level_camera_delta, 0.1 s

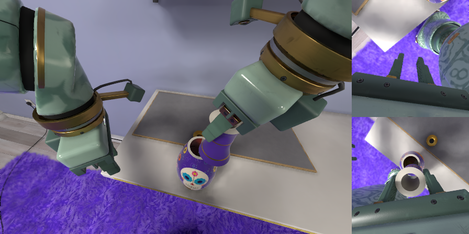R 82 161 146, -20 94 27, 79 0 61, 57. L -134 244 121, 0 100 -1, 44 -1 -90, 30. Base. Camera 462, 0 70 72, 100 0 0

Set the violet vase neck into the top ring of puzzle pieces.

R488506515500500500490 L500500500 B500500500
